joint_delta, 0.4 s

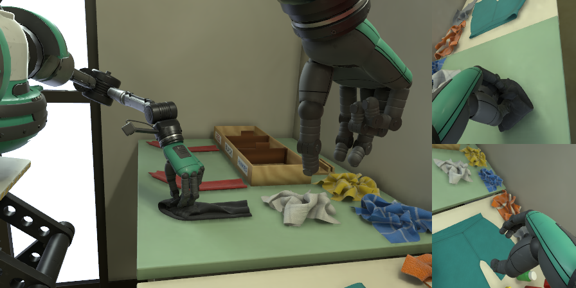R joints -4 103 23 101 112 -61 -12, 503 -380 278, -1 1 -100, 89 45 0, 49, tips 15 15 125, 23 79 126, 6 79 126, -10 40 66, -22 39 59. L joints 60 57 -73 124 60 -53 8, 404 74 25, -3 2 -100, -52 85 3, 1, tips 17 -44 119, 22 -61 123, 6 -60 121, -10 -40 61, -21 -39 56. Torso joints 219. Base. Camera 312 -685 377, 22 94 -26, 98 -21 4

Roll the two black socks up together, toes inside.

Rt500500500m500500500r500500500l500499499 L497513501508503505496499t500495500i500507499m500505500r500499495l500499497 B500500500
